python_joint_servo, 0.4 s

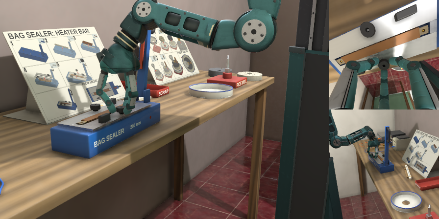R joints 45 3 103 20 -71 149, 369 -237 86, -1 1 -100, -97 25 1, 27, tips 0 -23 153, 19 11 152, -18 10 153. Torso joints 807. Base. Camera 676 640 326, -42 -87 -26, -90 44 0
arm.servo_j([0.782, 0.047, 1.789, 0.348, -1.236, 2.606])
arm.gripper.move(0.027)
arm.move_thumb(0.000, -0.023, 0.153)
arm.move_index(0.019, 0.011, 0.152)
arm.move_middle(-0.018, 0.010, 0.153)
torso.move(0.807)
base.move(0.000, 0.000, 0.000)

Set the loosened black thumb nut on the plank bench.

arm.servo_j([0.764, 0.032, 1.806, 0.294, -1.202, 2.687])
arm.gripper.move(0.008)
arm.move_thumb(0.000, -0.015, 0.150)
arm.move_index(0.010, 0.006, 0.148)
arm.move_middle(-0.008, 0.005, 0.148)
